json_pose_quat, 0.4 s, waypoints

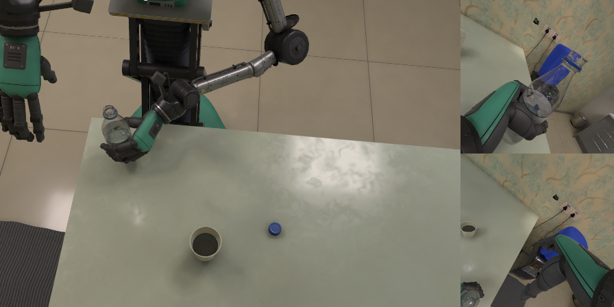R 562 -111 400, 0 0 -100, 100 0 0, 96, tips 15 -12 123, 21 106 124, 4 106 125, -13 107 122, -28 104 102. L 456 -75 77, 11 -94 -33, -99 -11 -3, 29, tips 16 -17 123, 21 -63 126, 4 -60 126, -12 -70 121, -28 -75 109. Camera 982 195 1122, -45 3 -89, -7 100 6
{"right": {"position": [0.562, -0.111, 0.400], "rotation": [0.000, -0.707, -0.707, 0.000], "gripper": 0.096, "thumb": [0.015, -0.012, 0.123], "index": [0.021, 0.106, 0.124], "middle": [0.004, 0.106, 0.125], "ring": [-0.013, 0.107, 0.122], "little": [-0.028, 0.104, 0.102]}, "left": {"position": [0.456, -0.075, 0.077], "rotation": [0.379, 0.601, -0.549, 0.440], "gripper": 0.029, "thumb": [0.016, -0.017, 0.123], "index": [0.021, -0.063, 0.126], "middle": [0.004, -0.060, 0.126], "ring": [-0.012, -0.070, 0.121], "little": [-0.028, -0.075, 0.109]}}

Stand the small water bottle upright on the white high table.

{"left": {"position": [0.455, -0.075, 0.078], "rotation": [0.378, 0.602, -0.550, 0.439], "gripper": 0.034, "thumb": [0.016, -0.016, 0.123], "index": [0.021, -0.066, 0.125], "middle": [0.004, -0.063, 0.125], "ring": [-0.012, -0.073, 0.121], "little": [-0.028, -0.078, 0.109]}}
